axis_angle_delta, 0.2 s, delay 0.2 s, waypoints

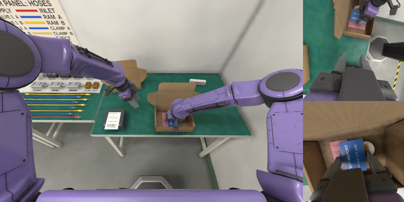R 497 -140 34, 26 0 -97, 0 -100 0, 82. L 513 81 196, -1 -38 -93, -100 1 0, 42. Base. Head 0 52. Camera 125 0 699, 62 0 -79, 0 -100 0

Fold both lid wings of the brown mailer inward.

right position: 0.0 -0.1 6.1; rotation: 0.39 0.92 -0.10 0.2; gripper: 7.9
left position: 0.0 0.0 0.0; rotation: -0.65 -0.52 -0.56 0.2
base: 0.0 0.0 0.0
head: -0.1 -0.1
